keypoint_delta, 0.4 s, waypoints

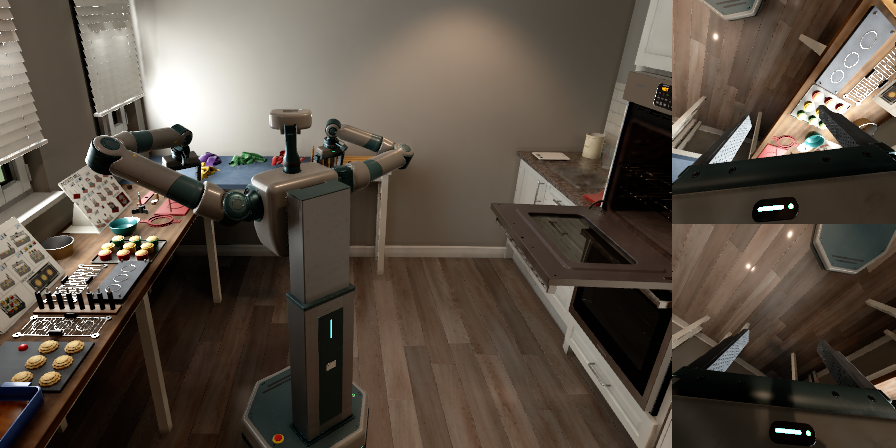R -42 776 2227, -12 98 16, -79 0 -61, 128. L -631 701 1844, -19 94 27, -80 1 -60, 126. Base. Camera 1057, 0 42 91, 100 -1 0

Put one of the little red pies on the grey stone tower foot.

R505502503499501499498498499 L505499503499499499499500500 B504509519
